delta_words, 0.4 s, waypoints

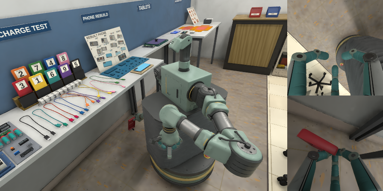R -187 1157 1334, -52 63 58, 75 0 67, 0, tips 0 -10 146, 5 3 146, -5 3 146. L 74 661 503, 0 100 0, -81 0 59, 36, tips 0 26 133, 23 -13 133, -22 -13 133. Base. Camera 1310, -4 54 84, 100 8 0

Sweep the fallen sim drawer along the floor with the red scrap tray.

R right 1 up 2 near 1 tipaway 0 open 10t500516491i481489486m520488485 L right 3 near 2 tipaway 0 open 1t500501500i500499500m500500500 B466583500
